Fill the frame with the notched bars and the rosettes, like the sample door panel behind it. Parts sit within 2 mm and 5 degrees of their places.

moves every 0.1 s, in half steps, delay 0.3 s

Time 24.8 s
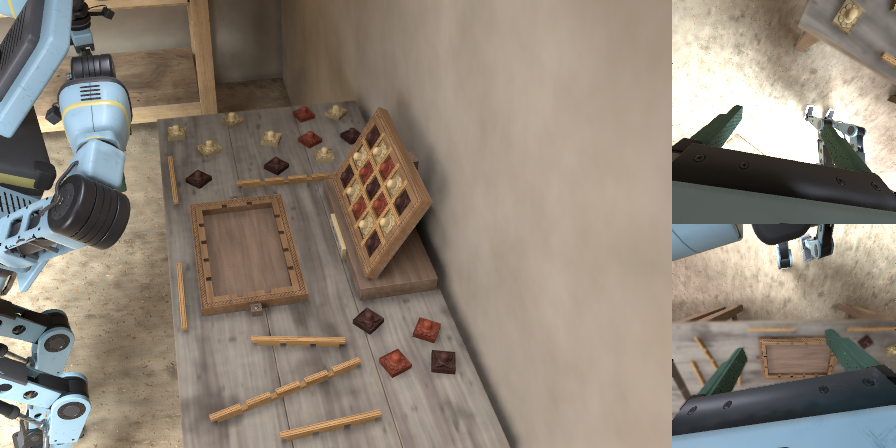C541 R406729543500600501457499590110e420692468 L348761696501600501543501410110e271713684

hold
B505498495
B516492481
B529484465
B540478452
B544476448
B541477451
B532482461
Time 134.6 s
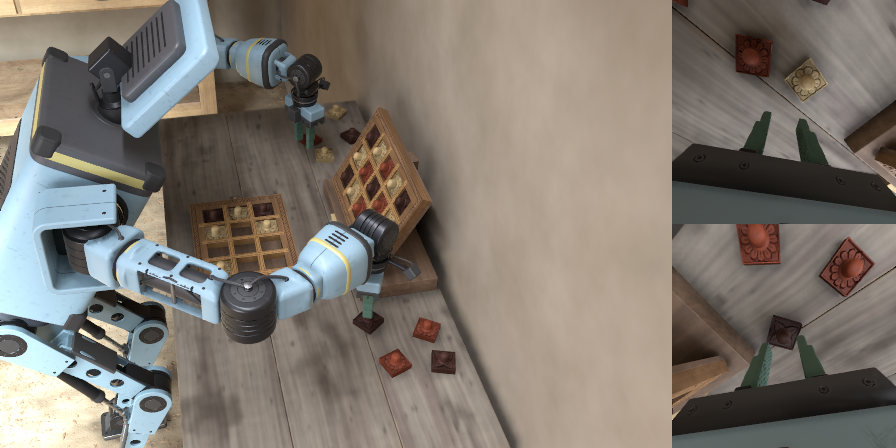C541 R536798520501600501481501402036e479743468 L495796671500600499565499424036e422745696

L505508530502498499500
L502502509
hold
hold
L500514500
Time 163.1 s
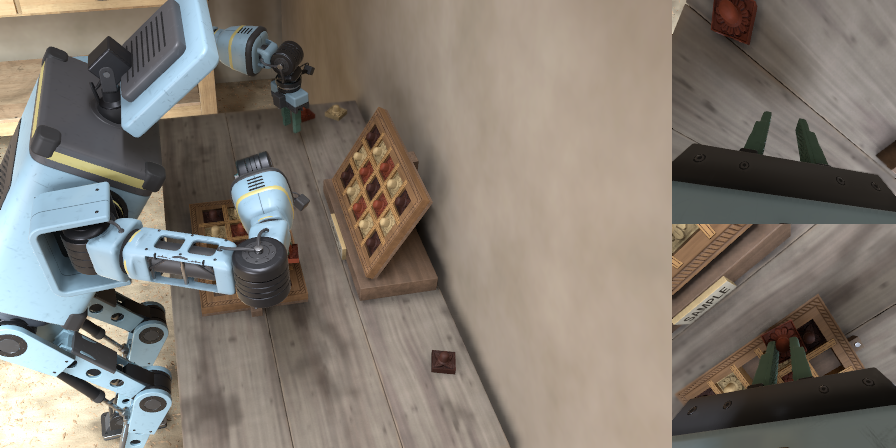C541 R489790557526596497484501401017e484734483 L486796690505600503565499424036e408742704

R478522542502492500500 L520506591499488504500
R489526520502496500500 L516510570500492502500
R497526503 L510514544500496502500
L506506520
L503502505502498499500
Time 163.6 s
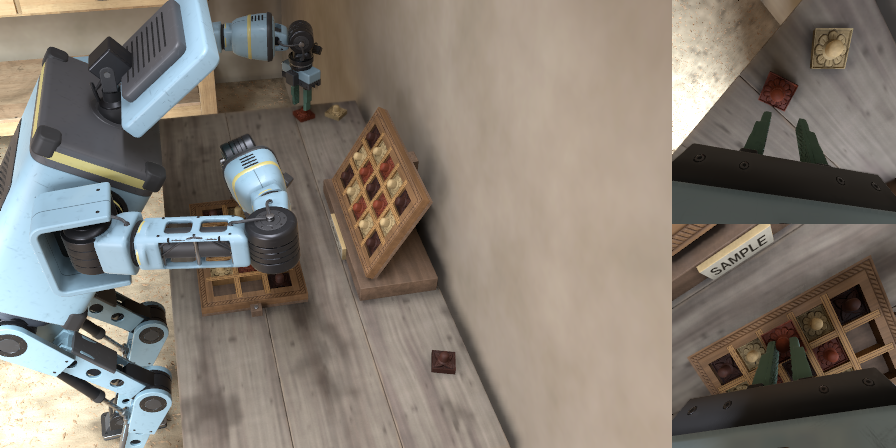C541 R479793576526596499495501400017e487735503 L490797718501600500573499432036e415741700

L500500500
hold
hold
R500504500 L500512498
R500508500 L500526498
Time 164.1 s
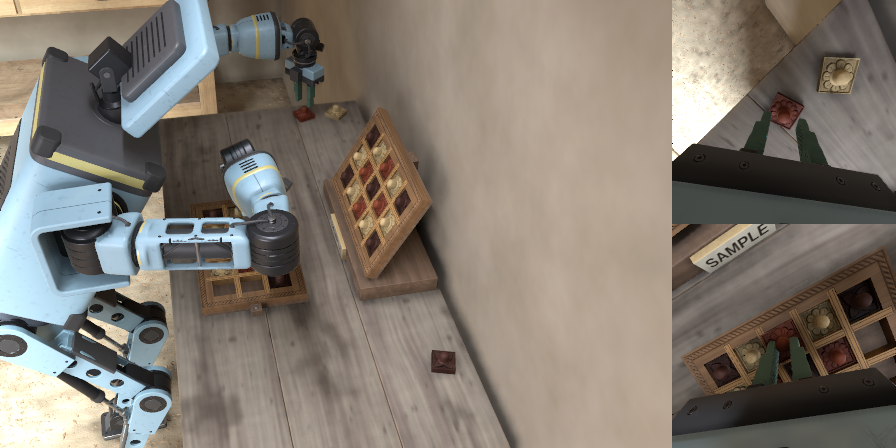C541 R479797576526597500495501400017e487737503 L492799724501600500575499434036e419742698

R500512500 L500530500
R500512500 L500526500
R500516500 L500516500
R500518500 L500506500
R500520500
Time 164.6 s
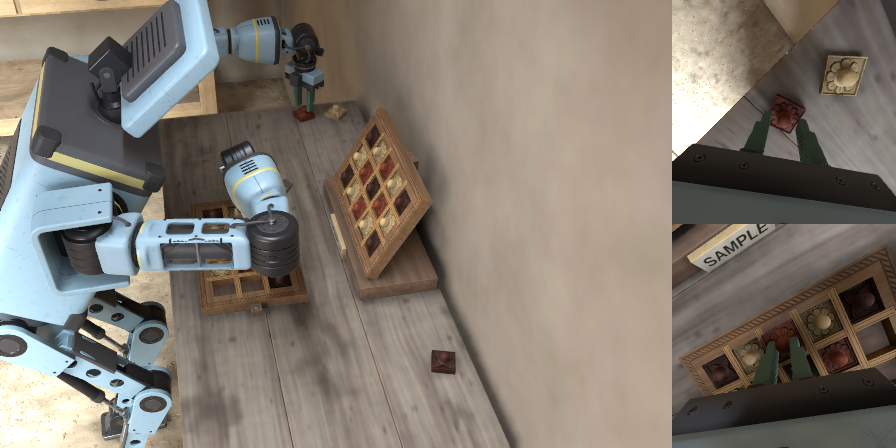C541 R479798576526596500495501400017e487738503 L492803723501600500575499434036e419744698

R498518500
R500510500
R500502500
hold
hold
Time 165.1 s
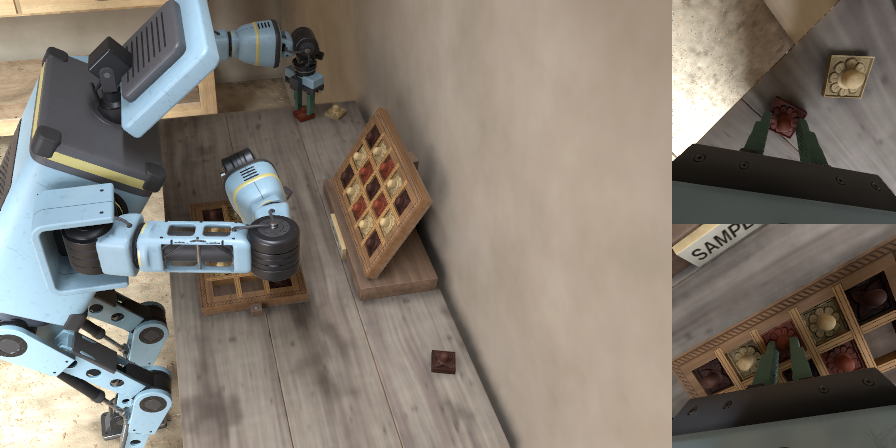C541 R479803576526597500495501400017e487741504 L492805723501600500575499434036e419745698

R500500500500502500511 L500500500500500500464
hold
R500500500500500500500
hold
R500498500 L500496500
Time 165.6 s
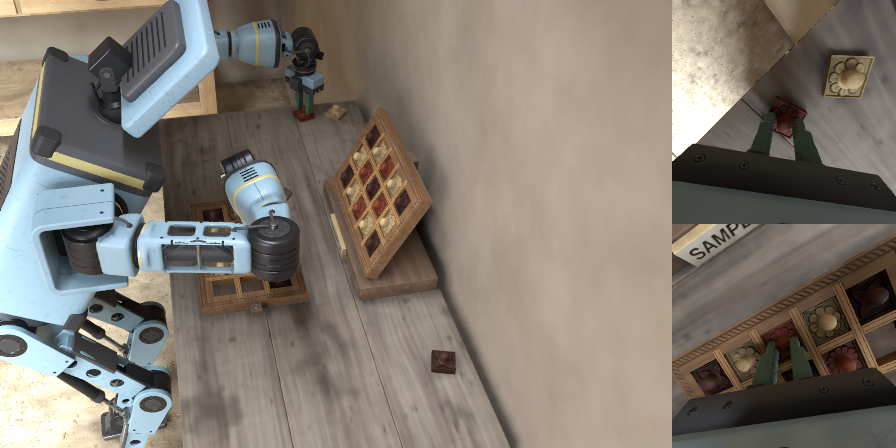C541 R479803576526596499494501400025e487741504 L492805723501600500575499434019e419745698

R500484500 L500474498
R505468497500498500508 L499448494
R523468479500490498500 L492432471500502500500
R547476460499482496500 L484434445500504502500
R564488445499478494500 L476458418500506502500
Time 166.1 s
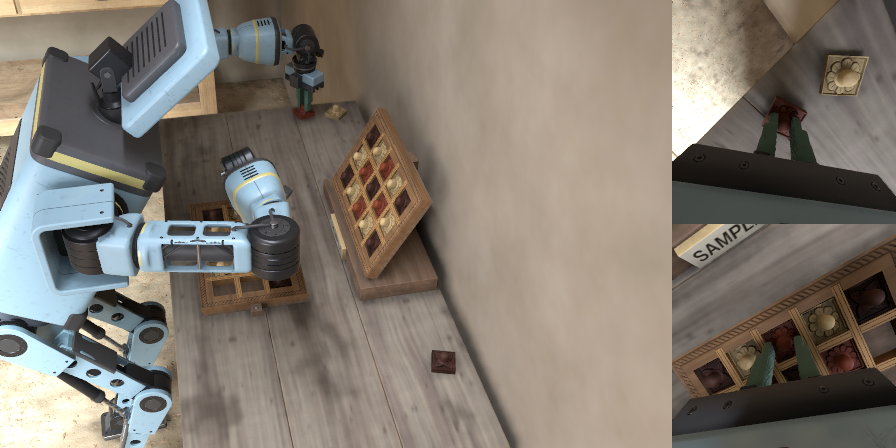C541 R479801576526596500495501400028e487740504 L492801723501600500575499434017e419744698

R574496437500476492500 L472486401498506500500
R577500436502474492500e479494407 L469500396498506500500
R577498436502472492500e474494412 L469502394498508501500
R577498436502472492500e470502417 L470502392498508501500
R577500436502474492500e468504425 L471502395498506501500
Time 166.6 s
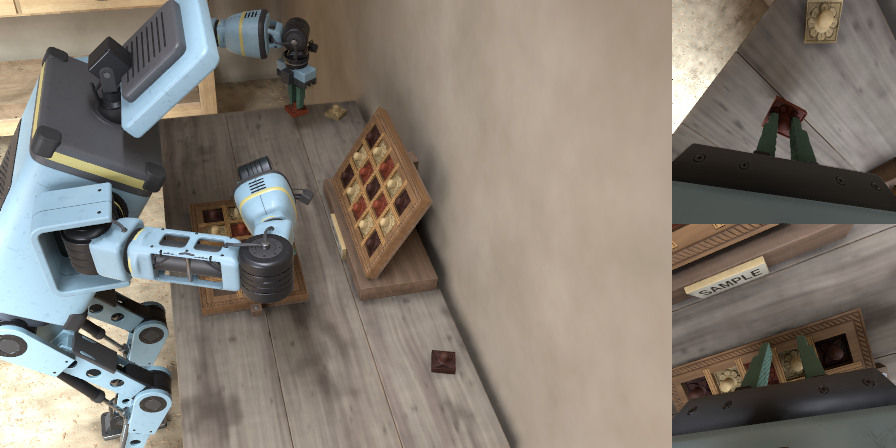C541 R494797563531595505514501401036e485737487 L486790704501600500572499431017e410740703

R577500436502476492500e469504433 L471502395498506501500e500496498
R577498436501480494500e470502446 L470500392498508500500
R575500433500488498500 L469500394500508500500
R575502434 L471502397500506502500
R577500434 L471500395498506501500
